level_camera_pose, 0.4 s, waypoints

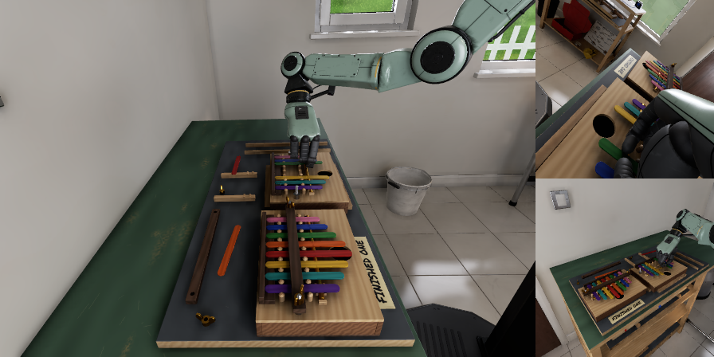R 97 366 703, 0 100 0, 1 0 -100, 1, tips 23 41 129, 24 69 131, 8 53 78, -13 50 69. Camera 434, -1 50 86, 100 3 0
R524591426500600500501500400001t500500500i500500500m500500500r500500500

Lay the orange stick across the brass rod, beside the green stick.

R524591426500600500501500400008t500496500i499506500m500499505r500499505
